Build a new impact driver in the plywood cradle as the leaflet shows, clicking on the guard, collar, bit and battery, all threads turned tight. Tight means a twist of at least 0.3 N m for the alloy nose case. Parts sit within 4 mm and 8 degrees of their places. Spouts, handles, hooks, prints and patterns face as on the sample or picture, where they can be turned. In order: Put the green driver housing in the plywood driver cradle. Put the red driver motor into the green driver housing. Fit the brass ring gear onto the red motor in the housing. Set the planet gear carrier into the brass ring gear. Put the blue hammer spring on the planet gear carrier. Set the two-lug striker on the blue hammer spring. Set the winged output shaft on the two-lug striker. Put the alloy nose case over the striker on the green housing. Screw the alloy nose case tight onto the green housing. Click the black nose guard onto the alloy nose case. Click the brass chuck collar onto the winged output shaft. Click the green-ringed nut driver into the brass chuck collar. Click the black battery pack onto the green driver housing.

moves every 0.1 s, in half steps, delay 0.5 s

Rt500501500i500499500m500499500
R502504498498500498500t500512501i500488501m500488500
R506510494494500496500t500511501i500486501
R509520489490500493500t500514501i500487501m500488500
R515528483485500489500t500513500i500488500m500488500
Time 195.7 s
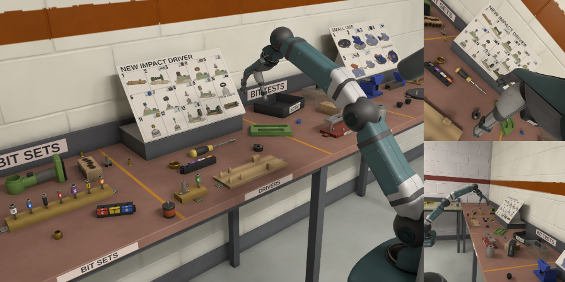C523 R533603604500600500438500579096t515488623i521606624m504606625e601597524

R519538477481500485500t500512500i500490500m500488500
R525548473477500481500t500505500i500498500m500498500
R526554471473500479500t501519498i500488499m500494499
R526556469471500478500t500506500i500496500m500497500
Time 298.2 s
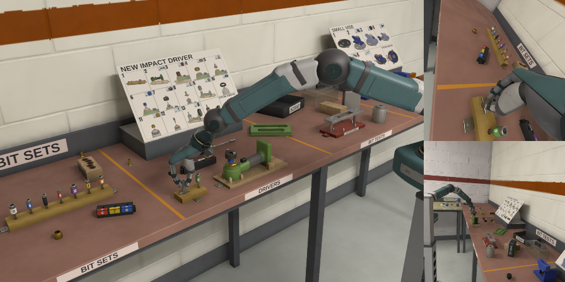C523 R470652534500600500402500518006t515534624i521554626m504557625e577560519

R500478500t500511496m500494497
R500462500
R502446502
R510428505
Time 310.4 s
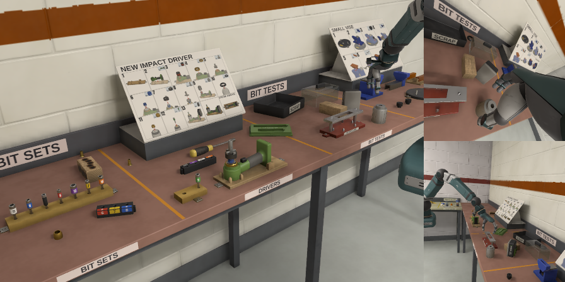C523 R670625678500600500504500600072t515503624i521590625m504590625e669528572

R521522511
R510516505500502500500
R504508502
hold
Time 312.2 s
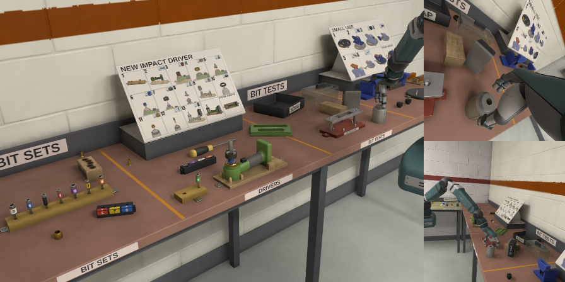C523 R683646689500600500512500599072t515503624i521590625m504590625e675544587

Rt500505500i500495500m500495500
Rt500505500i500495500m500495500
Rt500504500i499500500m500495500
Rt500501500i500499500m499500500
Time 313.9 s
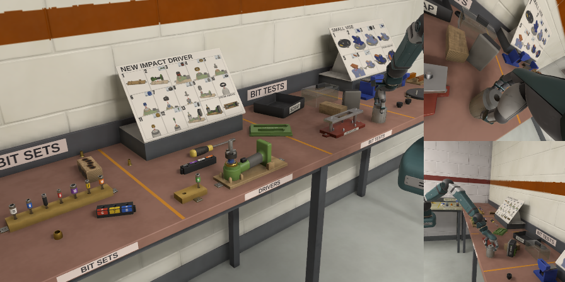C523 R683651689500600500512500599051t515514624i521580625m504580625e675546588

R446428461500490500500
R427454448500488500500
R417476440500486500500
R413486439498486500500
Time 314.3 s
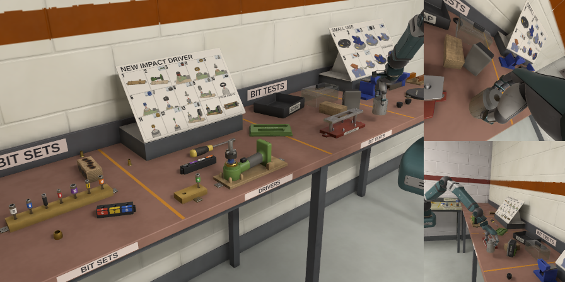C523 R683639688500600500511500599051t515514624i521580625m504580625e675541584

R411490439498484500500
R410492437500484500500
R408490437500482500500
R408490437498482500500
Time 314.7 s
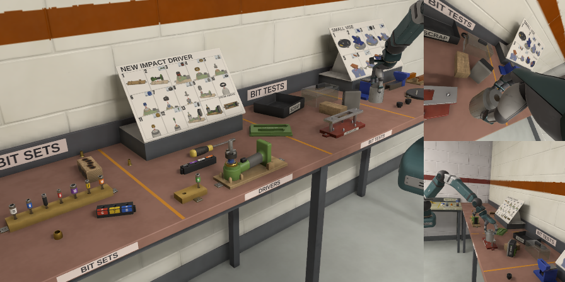C523 R672624680500600500505500600051t515514624i521580625m504580625e670530574

R410490437498482500500
R408490437498480500500
R408490437498480500500
R408490437500480500500
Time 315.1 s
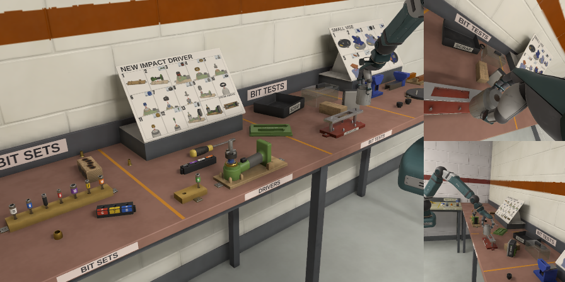C523 R653622667500600501493499600051t515514624i521580625m504580625e664522563

R406490437500478502500
R406490435500478500500
R408490435498478500500
R408490435498478500500
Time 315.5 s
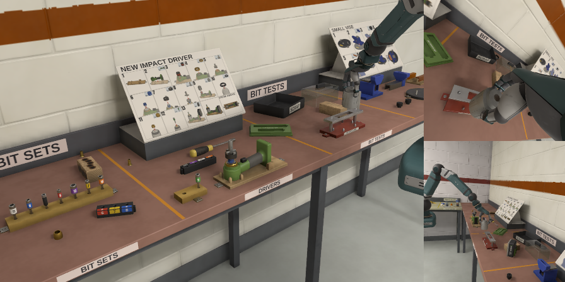C523 R635620653500600500478500598051t515514624i521580625m504580625e660518554

R406490437500476500500
R406490435500476500500
R406492435498476500500
R406490435498476502500
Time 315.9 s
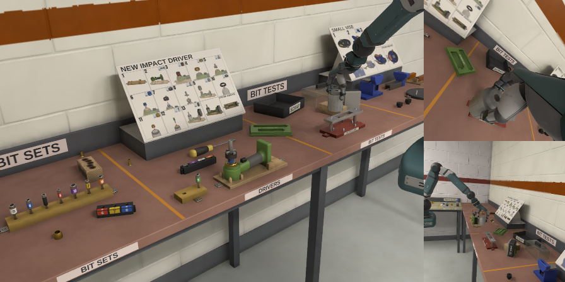C523 R616618639500600500462500593051t515514624i521580625m504580625e657515546

R406490435500476502500
R406490433500476502500
R406490433500476500500
R406490433498476500500
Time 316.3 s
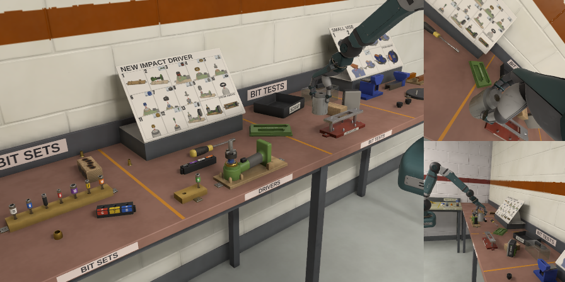C523 R597616625501600500446500584051t515514624i521580625m504580625e654514541

R408490433498478500500
R408490433500478502500
R406488433500478502500
R408490433500480502500
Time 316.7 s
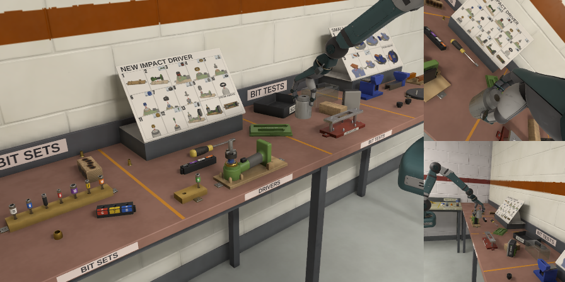C523 R578614611500600500432500573051t515514624i521580625m504580625e650514538

R408490435500480500500
R408490435500480500500
R408490433500482502500
R410490433500482502500
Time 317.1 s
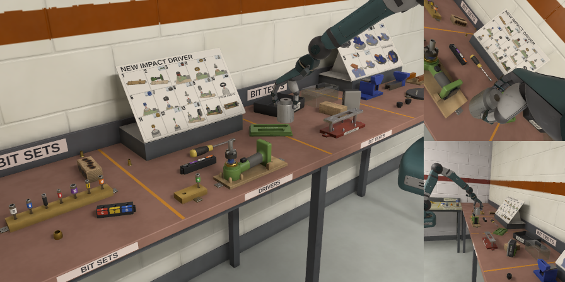C523 R558612597501600500420500560051t515514624i521580625m504580625e644515536

R412492433500482500500
R417492438500484500500
R427496444500488502500
R441502453500490502500
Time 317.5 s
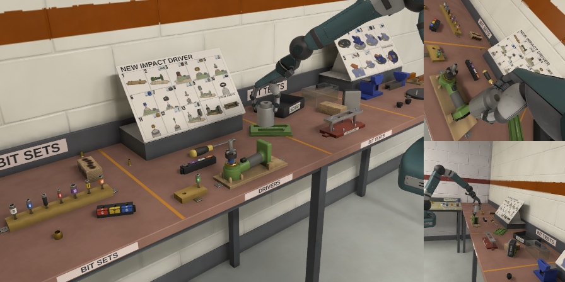C523 R539609584501600500412501547051t515514624i521580625m504580625e636518536

R456508464500492502500
R475514479
R489514491
R498508496500500500500
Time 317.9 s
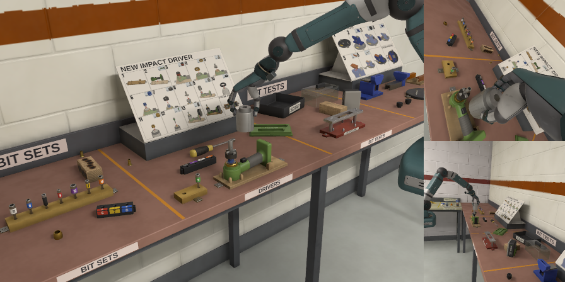C523 R520608570501600500406501534051t515514624i521580625m504580625e625522535

hold
hold
hold
hold
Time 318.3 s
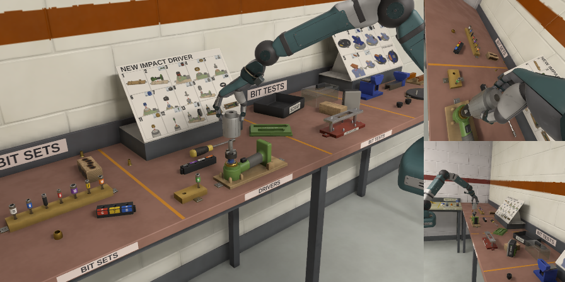C523 R510609562500600500404500529051t515514624i521580625m504580625e619527534

R502498502
hold
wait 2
R498502504t500519497
R498506506502498500500
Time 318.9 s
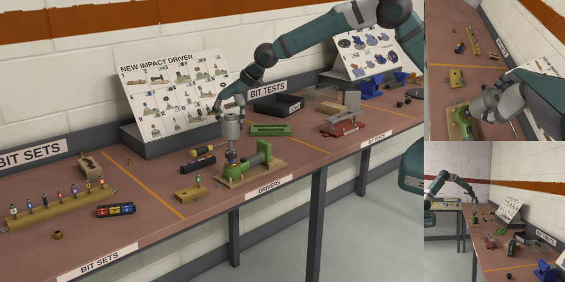C523 R510611562500600500404500529051t515514624i521580625m504580625e618527534

R498508506
R498508504
R498510502500500498500
R500514500
R500520500
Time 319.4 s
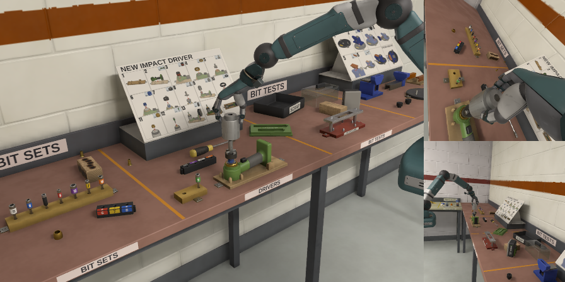C523 R510611563500600500404500529051t514514624i521580625m504580625e618527534

R500526500
R502532500
R502538500
R500542500
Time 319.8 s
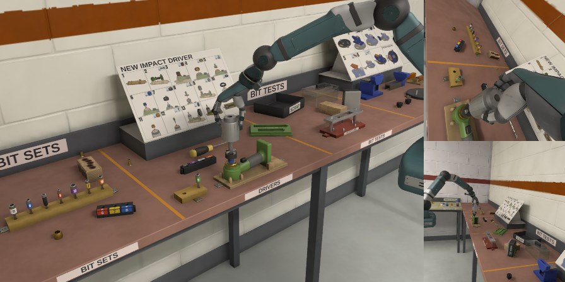C523 R510613563501600501404501528051t514514624i521580625m504580625e617528534

R500540500
R500542500
R502540500
R502534498
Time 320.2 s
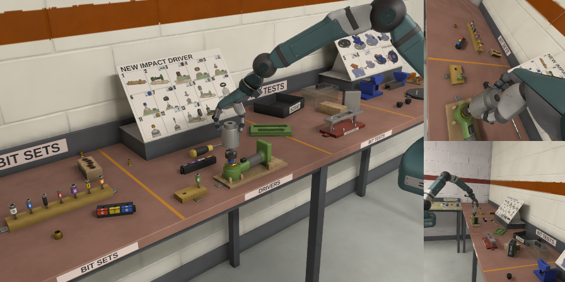C523 R510620563501600501404501528051t514514624i521580625m504580625e615530535

R502530496
R502524496t502519497
R502520498
R502514498
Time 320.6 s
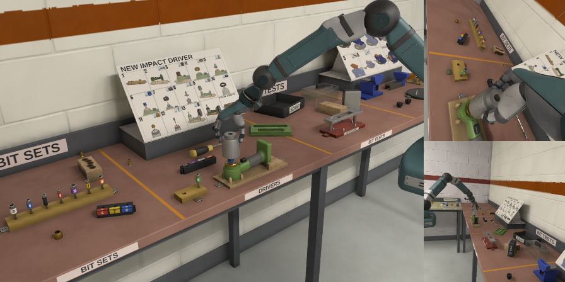C523 R510629563501600501404501528051t514514624i521580625m504580625e612533536

R502510500
R500504500
R500502502500500500500
hold
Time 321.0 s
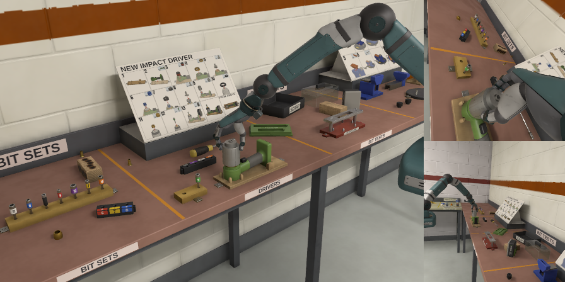C523 R510636563501600501404501528051t514514624i521580625m504580625e609535536

hold
R500500500
hold
hold
hold
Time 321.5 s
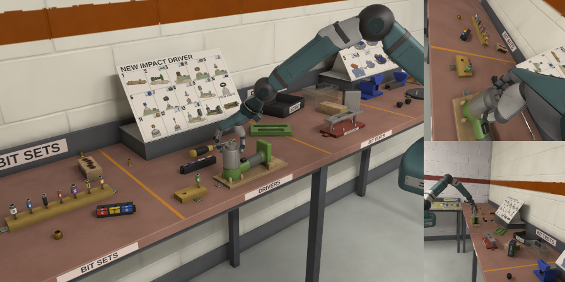C523 R510637562501600501404501528051t514513624i521579625m504579625e609536537

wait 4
Rt502514498i500491499m500495499
Rt500504500i500497500m500499500
R500500500t500499500i500501500m500501500
Rt500497500i500504500m500504500
Rt500495500i500505500m500506500
Rt500487500i500514500m500514500
Rt501489500i500511500m500511500
Rt501493500i500507500
hold
hold
R500500500502496496500t500501500
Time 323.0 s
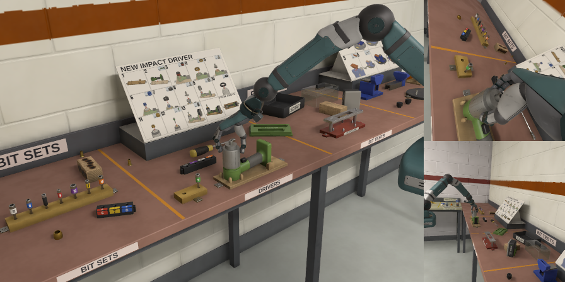C523 R510637562501600501404501528061t514509624i521584625m504584625e609536537

R496502500507482484500
R494504498512466469500
R490504497516446455500
R490502495515430447500
R492504492513416445500
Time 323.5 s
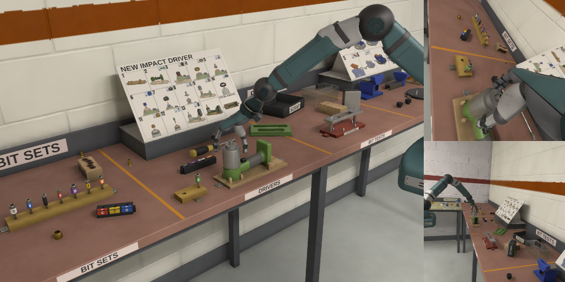C523 R510637562501600501404501528080t515499624i522594626m504594625e609536537

R495504490509408447500
R501504490506404456500
R507502490502402468500
R512500491501402480500
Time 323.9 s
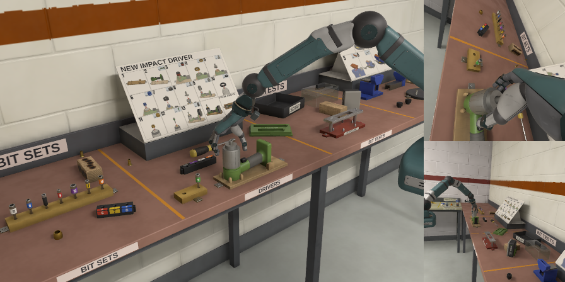C523 R509638562521597512402521504079t515500624i522594626m504594625e603542537

R514498495499404490500
R514498499500406496500
R514500501500408498500
R514500501500408500500
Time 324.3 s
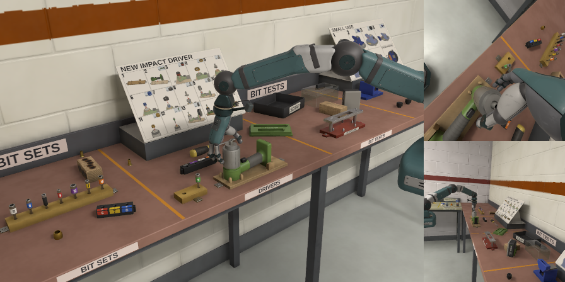C523 R509638562537583541434555449079t515500624i522594626m504594625e591561537

R512498503500408500500
R512498507500408500500
R511500509500412500500
R509500510500422500500
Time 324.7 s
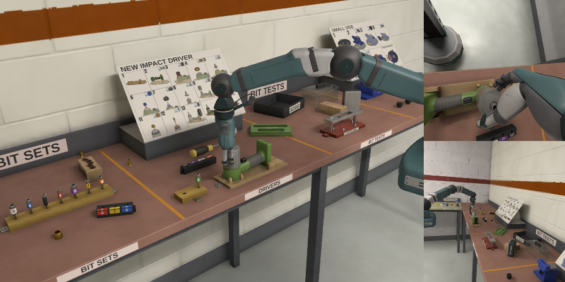C523 R510638561507580560491560421079t515500624i522594626m504594625e591560535

R506498508500434500500t500505500i500496500m500495500
R502496506500452500500
R502496504500468498500t500505500i500496500m500495500
R500500502500482498500t500505500i500496500m500495500
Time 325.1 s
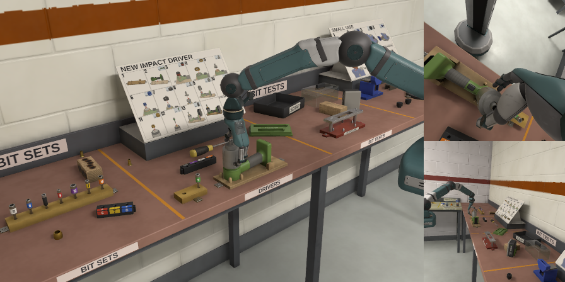C523 R512638562466580550544560434079t515500624i522594626m504594625e596551535

R500502502500494500500i500496500m500495500
Rt500504500i500496500m500495500
Rt500504500i500495500m500495500
R500502500t500499500i500495500m501500500
